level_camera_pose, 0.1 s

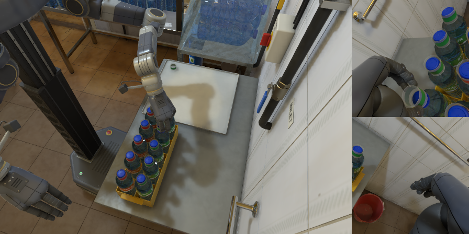R -346 638 181, 0 100 0, 92 0 -40, 96, tips 15 -12 123, 21 106 124, 4 106 125, -13 107 122, -28 104 102. L -62 759 480, 0 100 0, -48 0 88, 30, tips 15 -24 125, 24 -69 126, 6 -69 125, -10 -43 56, -22 -42 51. Base. Camera 995, -1 83 56, 100 1 0
R413659295500600500592500460096t500500500i500500500m500500500r500500500l500500500 L484690370500600500452500588030t500500500i500500500m500500500r500500500l500500500 B500500500

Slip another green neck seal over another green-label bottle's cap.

L484694370500600500452500588015t500493499i499504499m500502500r500501502l501501500
